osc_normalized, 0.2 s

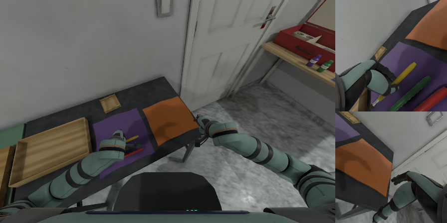R 369 -147 868, 5 1 -100, 99 15 5, 81, tips 13 -10 103, 18 89 104, 3 90 105. L 327 209 822, 3 0 -100, -90 -44 -2, 7, tips 13 -27 104, 18 -47 105, 3 -48 105. Base. Head 0 50. Camera 118 -1 1385, 56 0 -83, 0 -100 0

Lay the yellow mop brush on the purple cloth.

[0.000, 0.000, 0.000, 0.000, 0.000, 0.000, -1.00, 0.000, 0.000, 0.000, 0.000, 0.000, 0.000, 0.000, 0.000, 0.000, -0.007, -0.007, -0.106, 0.000, 0.000, 0.000, 1.00, 0.000, 0.000, 0.000, 0.000, 0.000, 0.000, 0.000, 0.000, 0.000, 0.000, 0.000, 0.000, 0.000, 0.000]
